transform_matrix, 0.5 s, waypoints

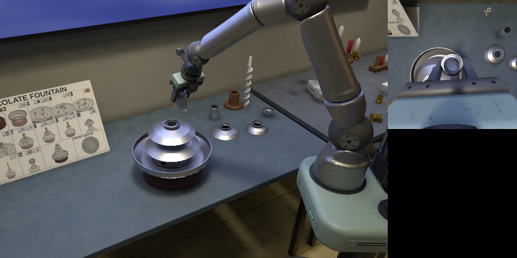R 530 -313 276, 28 -38 -88, -80 -60 0, 48. Base. Camera 476 828 874, 0 -84 -54, -100 -1 1
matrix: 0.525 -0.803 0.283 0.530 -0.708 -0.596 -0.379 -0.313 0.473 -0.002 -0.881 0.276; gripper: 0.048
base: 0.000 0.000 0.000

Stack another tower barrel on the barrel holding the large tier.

matrix: 0.550 -0.781 0.296 0.556 -0.688 -0.625 -0.369 -0.224 0.473 -0.001 -0.881 0.279; gripper: 0.036
